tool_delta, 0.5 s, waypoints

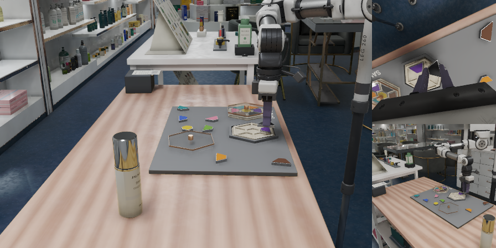R 222 406 1119, 0 100 0, -25 0 -97, 27. Base. Camera 479, -1 35 94, 100 2 0

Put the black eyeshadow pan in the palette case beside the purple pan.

R481482513500500423497 B500500500
